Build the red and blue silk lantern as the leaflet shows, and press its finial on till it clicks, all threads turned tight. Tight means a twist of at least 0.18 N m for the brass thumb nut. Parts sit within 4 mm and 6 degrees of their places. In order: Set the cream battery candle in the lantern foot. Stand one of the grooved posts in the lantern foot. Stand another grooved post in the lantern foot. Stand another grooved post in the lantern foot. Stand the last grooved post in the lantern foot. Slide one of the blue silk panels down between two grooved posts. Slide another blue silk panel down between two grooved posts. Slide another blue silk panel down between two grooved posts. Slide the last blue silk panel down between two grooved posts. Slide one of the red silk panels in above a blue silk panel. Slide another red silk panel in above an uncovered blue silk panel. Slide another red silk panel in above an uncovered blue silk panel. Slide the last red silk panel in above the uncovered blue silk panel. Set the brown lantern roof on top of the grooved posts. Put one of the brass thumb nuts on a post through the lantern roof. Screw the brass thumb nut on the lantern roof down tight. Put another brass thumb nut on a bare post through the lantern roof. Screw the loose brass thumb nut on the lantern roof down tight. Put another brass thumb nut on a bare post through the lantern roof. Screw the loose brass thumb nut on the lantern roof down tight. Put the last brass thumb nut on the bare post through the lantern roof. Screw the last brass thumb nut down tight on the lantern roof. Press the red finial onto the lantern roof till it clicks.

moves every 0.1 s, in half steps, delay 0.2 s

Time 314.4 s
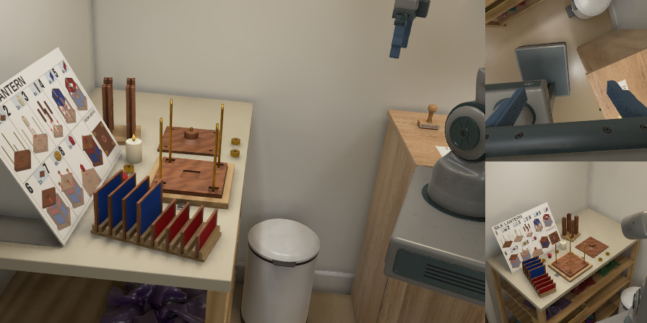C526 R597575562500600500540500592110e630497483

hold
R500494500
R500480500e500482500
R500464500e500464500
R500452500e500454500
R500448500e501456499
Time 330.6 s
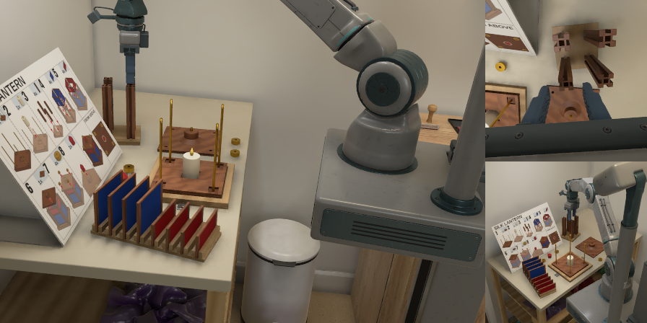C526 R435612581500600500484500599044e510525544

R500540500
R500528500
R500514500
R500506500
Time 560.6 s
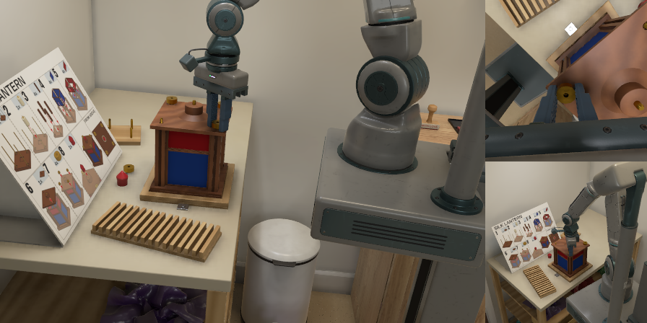C526 R495611512500600500424500565023e551485515

R500500500500510500500
hold
hold
R500500500500528500500
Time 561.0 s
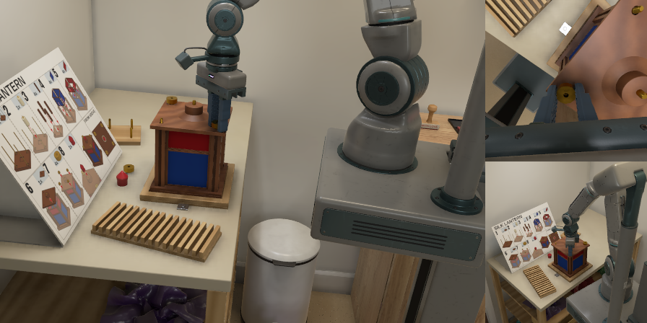C526 R495611512500600500436500577023e551485514

R500500500500550500500
R500500500500540500500
hold
hold
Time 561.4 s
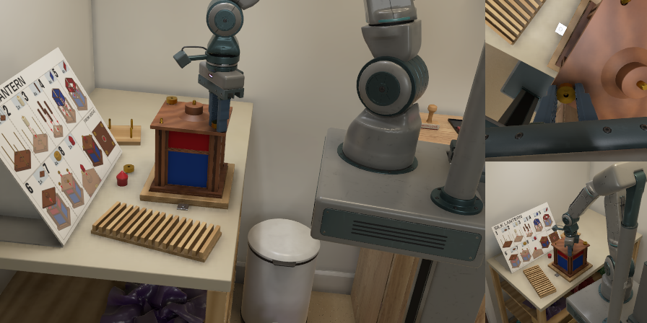C526 R495611512500600500452500587023e551485514

hold
R500500500500528500500
R500500500500550500500
R500500500500538500500
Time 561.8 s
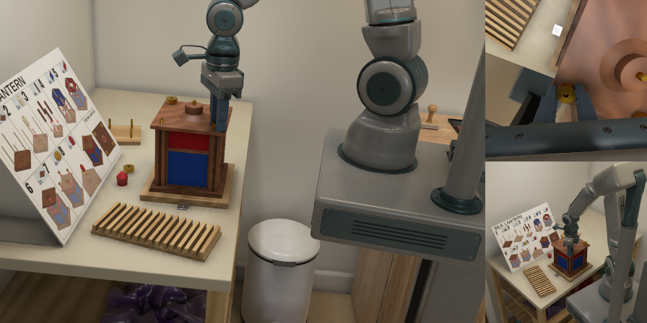C526 R495611512500600500458500591023e551485513

hold
hold
hold
R499500501499528499500
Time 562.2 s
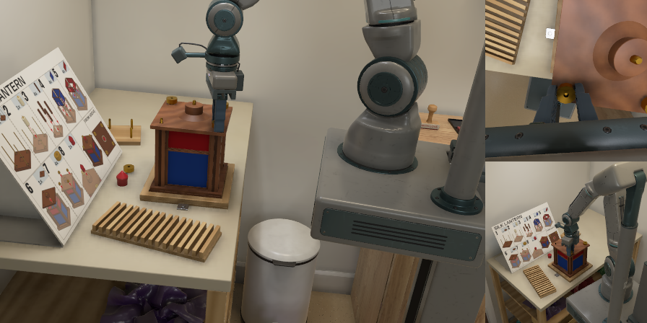C526 R495611512500600500481500598023e551485512

R499500501499552499500
R499500501500540500500
R500500500500516500500
hold
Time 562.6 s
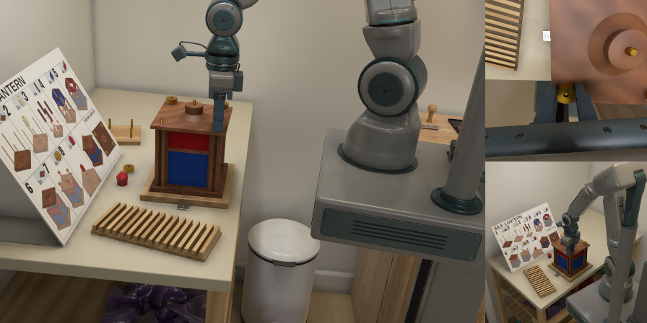C526 R495611512500600499500501600023e550485512

hold
R500500500500528500500
R499500501500550500500
R500500503500540500500
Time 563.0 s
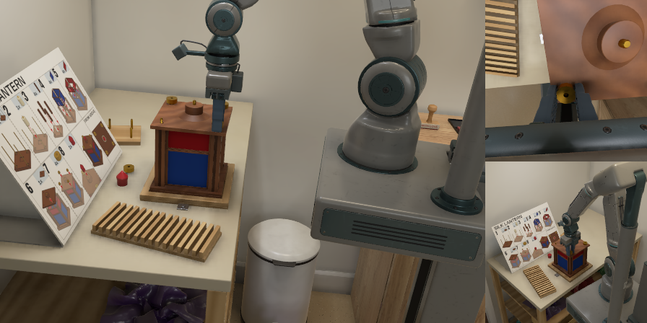C526 R495611512500600500507500600023e550484511

hold
hold
hold
R500500500500526500500
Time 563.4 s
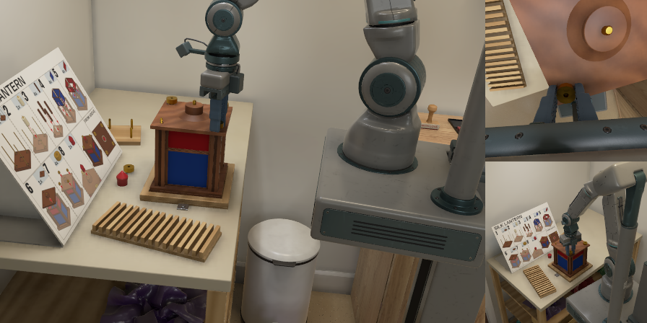C526 R495611512500600499531500595023e550484510

R500500500499550499500
R500500500499540499500
hold
hold
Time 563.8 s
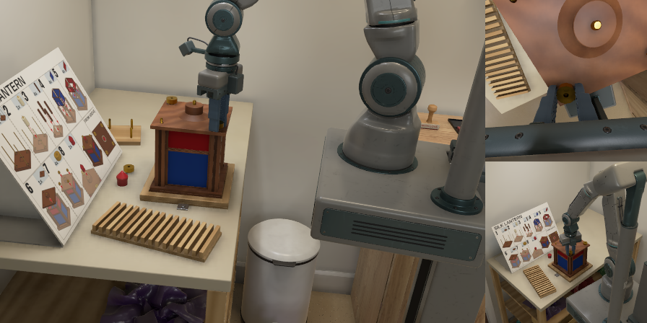C526 R495611512500600499548500588023e550484510

hold
R500500503500528500500
R500500503500550500500
R501500501500540500500
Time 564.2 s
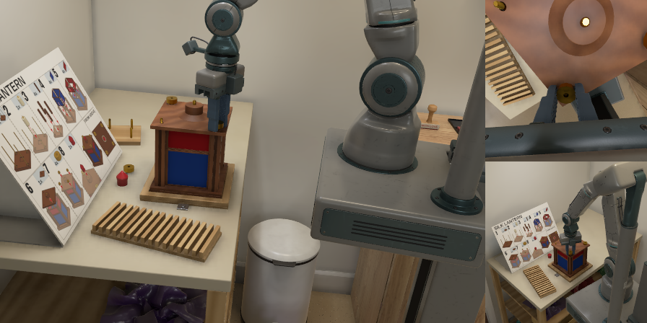C526 R495611512500600499554500584023e550484510

hold
hold
hold
R500500500500546500500
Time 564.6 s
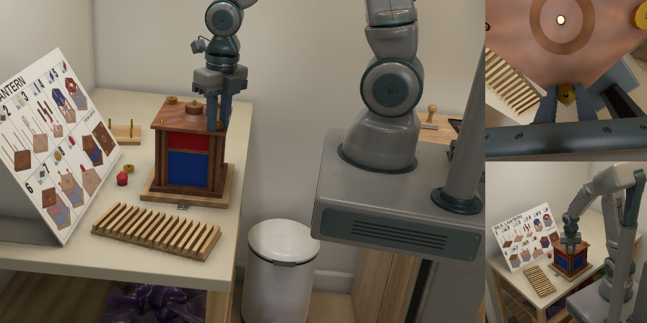C526 R495611512500600499573500569023e550484509

R500500500499590499500
R500500500499608499500
R501500501500604500500
R501500501500580500500
